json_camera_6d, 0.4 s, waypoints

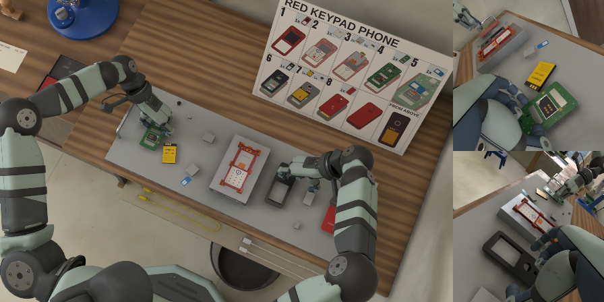R 170 81 1356, -8 50 86, -90 -40 15, 36, tips 13 6 94, 13 73 95, 5 36 62, -8 34 55. L -182 -52 1454, -11 51 85, -91 -41 12, 20, tips 13 -16 90, 14 -62 92, 5 -36 63, -8 -34 55. Base. Camera 2201, -1 -31 -95
{"right": {"position": [0.170, 0.081, 1.356], "rotation": [-0.418, 0.767, -0.487, -0.905, -0.399, 0.147], "gripper": 0.036, "thumb": [0.013, 0.006, 0.094], "index": [0.013, 0.073, 0.095], "middle": [0.005, 0.036, 0.062], "ring": [-0.008, 0.034, 0.055]}, "left": {"position": [-0.182, -0.052, 1.454], "rotation": [-0.409, 0.758, -0.508, -0.905, -0.406, 0.125], "gripper": 0.020, "thumb": [0.013, -0.016, 0.090], "index": [0.014, -0.062, 0.092], "middle": [0.005, -0.036, 0.063], "ring": [-0.008, -0.034, 0.055]}, "base": [0.000, 0.000, 0.000]}

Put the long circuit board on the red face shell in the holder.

{"right": {"position": [0.170, 0.081, 1.356], "rotation": [-0.418, 0.767, -0.487, -0.905, -0.399, 0.148], "gripper": 0.036, "thumb": [0.013, 0.006, 0.094], "index": [0.013, 0.072, 0.095], "middle": [0.005, 0.037, 0.062], "ring": [-0.008, 0.034, 0.055]}, "left": {"position": [-0.182, -0.051, 1.458], "rotation": [-0.409, 0.758, -0.508, -0.906, -0.405, 0.125], "gripper": 0.020, "thumb": [0.014, -0.016, 0.091], "index": [0.014, -0.061, 0.092], "middle": [0.005, -0.036, 0.063], "ring": [-0.008, -0.034, 0.055]}, "base": [0.000, 0.000, 0.000]}
